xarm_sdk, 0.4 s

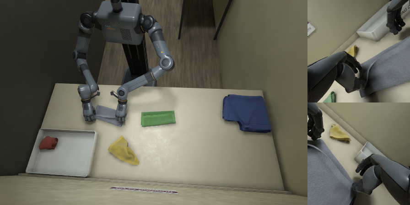R 683 -129 48, 14 4 -99, 97 19 15, 32, tips 17 23 124, 26 71 125, 6 71 124, -15 71 121. L 655 77 44, 14 0 -99, -99 3 -14, 32, tips 17 -22 123, 26 -71 125, 6 -71 125, -15 -71 121. Base. Camera 970 420 1196, -37 -10 -92, -16 99 -4
right.set_servo_cartesian([683.4, -128.6, 47.8, 171.5, -0.7, 100.9])
right.set_gripper_position(279)
right.move_thumb(16.8, 22.7, 123.7)
right.move_index(25.7, 70.8, 124.6)
right.move_middle(5.6, 70.8, 124.4)
right.move_ring(-14.7, 71.1, 121.0)
left.set_servo_cartesian([654.5, 77.0, 43.8, -171.9, 0.0, -91.6])
left.set_gripper_position(286)
left.move_thumb(17.2, -22.1, 123.2)
left.move_index(25.7, -71.0, 124.8)
left.move_middle(5.6, -70.9, 124.9)
left.move_ring(-14.7, -70.9, 121.3)
base.move(0.0, 0.0, 0.0)

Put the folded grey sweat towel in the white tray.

right.set_servo_cartesian([678.7, -132.3, 70.2, 171.5, -0.7, 100.9])
right.set_gripper_position(319)
right.move_thumb(16.8, 20.8, 123.7)
right.move_index(25.7, 73.1, 124.6)
right.move_middle(5.6, 73.2, 124.5)
right.move_ring(-14.7, 72.5, 121.0)
left.set_servo_cartesian([651.3, 76.1, 66.6, -171.8, 0.0, -91.5])
left.set_gripper_position(319)
left.move_thumb(17.1, -20.3, 123.1)
left.move_index(25.7, -72.3, 124.8)
left.move_middle(5.6, -72.2, 124.9)
left.move_ring(-14.6, -72.2, 121.2)
